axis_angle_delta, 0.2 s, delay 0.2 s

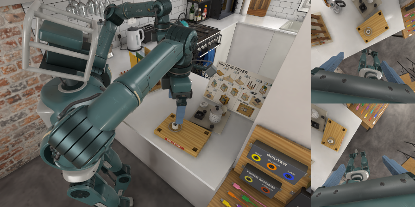R 380 -176 520, 0 0 -100, 0 -100 0, 110. L 388 204 502, 0 0 -100, 0 -100 0, 110. Base. Camera 273 -599 899, 8 76 -65, 99 -11 0

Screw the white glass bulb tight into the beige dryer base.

right position: -0.2 0.1 0.1; rotation: -0.33 -0.85 0.40 0.1
left position: -0.2 0.1 0.1; rotation: -0.27 -0.95 0.12 0.1
base: 5.2 -2.9 -5.0
